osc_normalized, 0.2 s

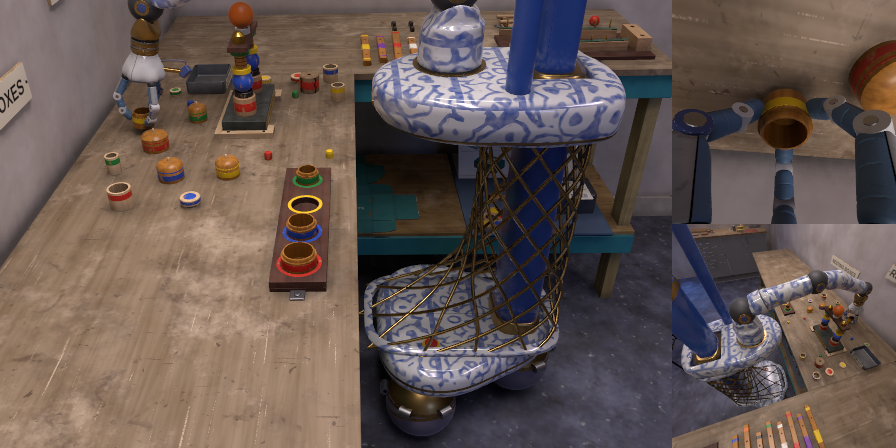R 752 27 880, 19 4 -98, 34 93 11, 41, tips 0 -28 146, 26 15 146, -24 14 145. Base. Camera 271 1449 1517, 3 -83 -55, -100 -2 -2

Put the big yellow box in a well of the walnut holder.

[-0.114, 0.111, 0.181, 0.000, -0.003, -0.014, 0.63, 0.000, 0.000, 0.000, 0.000, 0.000, 0.000, 0.000, 0.000, 0.000, 0.000, 0.000, 0.000]
